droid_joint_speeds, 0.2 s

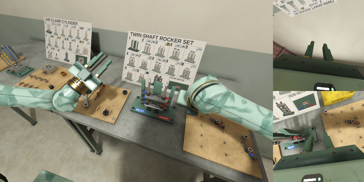R joints 69 29 -71 120 84 -127 -52, 483 -98 127, 51 -2 -86, -11 -99 -4, 34. L joints 94 74 -123 127 -60 -68 132, 496 249 278, 83 -42 37, 20 84 50, 30. Torso joints 336. Base. Camera 144 22 522, 66 19 -72, 27 -96 0

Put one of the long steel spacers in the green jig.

[-0.13, 0.07, 0.57, -1.11, 0.44, 0.43, -1.28, 0.69, 0.01, 0.01, 0.00, 0.01, 0.00, 0.01, -0.01, 0.73, -0.003, 0.000, 0.000, 0.00]
